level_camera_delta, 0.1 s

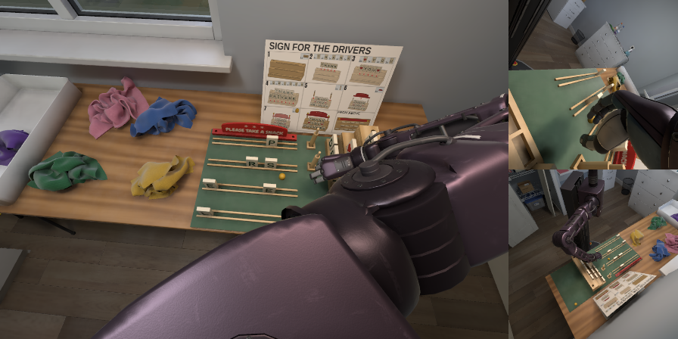R 201 554 242, -12 97 19, -97 -8 -23, 25, tips 12 20 104, 19 59 105, 5 58 104, -8 34 55, -18 33 50. Base. Head -32 64. Camera 655, 0 90 44, 100 0 0

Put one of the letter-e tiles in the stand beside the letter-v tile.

R439502485501461519501t500499500i500500500m500500500l500500499
